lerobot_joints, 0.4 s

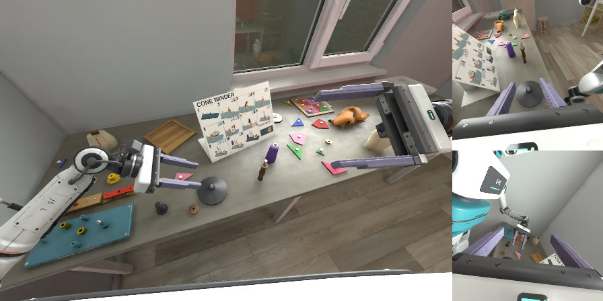R joints 10 47 20 111 -44 89 -77, 356 -219 1165, 3 100 -7, 90 1 43, 128. L joints 19 44 -26 115 -93 66 -45, 419 81 924, 14 -80 -58, -98 -17 0, 67. Torso joints 385. Base. Camera 148 -5 1352, 66 -4 -75, -6 -100 0
{"right_j1.pos": 9.8, "right_j2.pos": 47.0, "right_j3.pos": 19.9, "right_j4.pos": 110.5, "right_j5.pos": -44.2, "right_j6.pos": 89.0, "right_j7.pos": -77.2, "right_grip.pos": 100, "left_j1.pos": 19.2, "left_j2.pos": 44.3, "left_j3.pos": -26.1, "left_j4.pos": 115.1, "left_j5.pos": -93.0, "left_j6.pos": 66.3, "left_j7.pos": -45.1, "left_grip.pos": 52, "t1.pos": 385.5, "forward.pos": 0.0, "left.pos": 0.0, "turn_left.pos": 0.0}

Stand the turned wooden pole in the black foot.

{"right_j1.pos": 20.5, "right_j2.pos": 51.3, "right_j3.pos": 9.3, "right_j4.pos": 107.8, "right_j5.pos": -49.1, "right_j6.pos": 89.7, "right_j7.pos": -77.0, "right_grip.pos": 62, "left_j1.pos": 16.5, "left_j2.pos": 42.4, "left_j3.pos": -27.9, "left_j4.pos": 108.5, "left_j5.pos": -93.0, "left_j6.pos": 63.8, "left_j7.pos": -53.6, "left_grip.pos": 52, "t1.pos": 385.5, "forward.pos": 0.0, "left.pos": 0.0, "turn_left.pos": 0.0}
